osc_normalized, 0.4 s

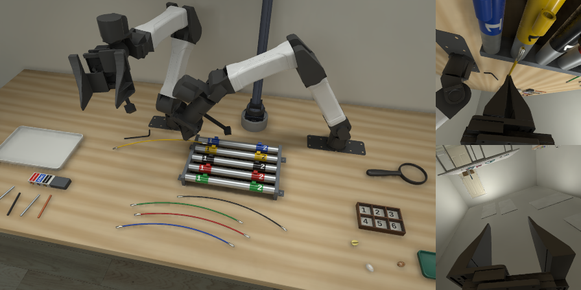R 411 -321 360, 98 19 9, -19 98 6, 75. L 193 -210 69, 2 -61 -79, 100 2 0, 1. Camera 883 51 775, -68 -15 -71, -20 98 -1

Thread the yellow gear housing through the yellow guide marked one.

[0.000, 0.000, 0.000, 0.000, 0.000, 0.000, -1.00, 0.000, 0.000, 0.004, -0.005, -0.002, 0.000, 1.00]
